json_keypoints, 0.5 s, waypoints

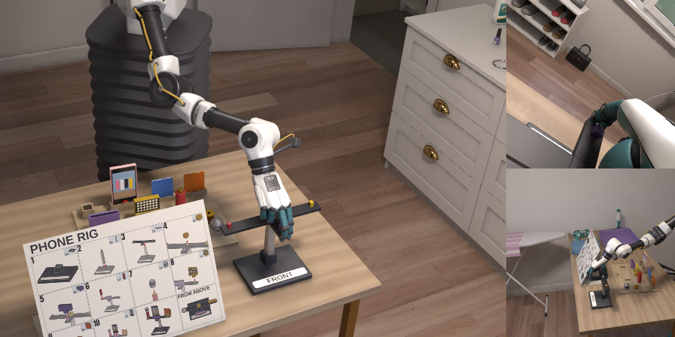R 492 -642 166, 1 0 -100, 60 -80 1, 82, tips 15 -2 125, 24 95 125, 6 95 125, -10 43 56, -22 41 51. Base. Camera 660 -2100 1373, -13 80 -58, 98 20 5
{"arm": {"points": [490.5, -641.6, 286.0, 461.1, -600.9, 165.7, 522.4, -682.3, 166.3], "thumb": [14.6, -2.0, 124.7], "index": [23.8, 94.7, 125.5], "middle": [5.9, 95.0, 125.5], "ring": [-10.4, 43.0, 56.0], "little": [-21.9, 41.4, 51.0]}, "base": [0.0, 0.0, 0.000]}

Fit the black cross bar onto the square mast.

{"arm": {"points": [490.1, -642.1, 285.3, 456.6, -596.1, 165.0, 525.8, -688.1, 165.6], "thumb": [14.8, -10.3, 123.9], "index": [23.6, 102.5, 125.4], "middle": [6.1, 104.6, 125.4], "ring": [-10.4, 42.1, 57.5], "little": [-21.3, 40.9, 51.8]}, "base": [-0.1, 0.2, 0.000]}
